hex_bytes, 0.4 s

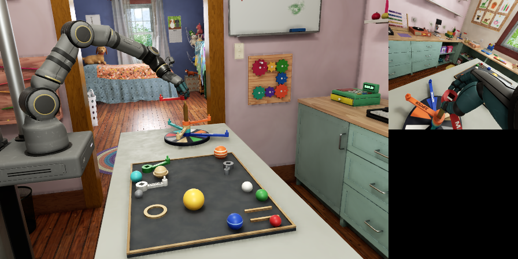R -53 227 1246, 36 90 23, 54 0 -84, 26, tips 13 20 104, 18 58 105, 3 60 105. Base. Camera 421, -1 29 96, 100 5 0

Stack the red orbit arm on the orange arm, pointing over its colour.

7B080790481B710795DCF800800800800800800800800800800800800
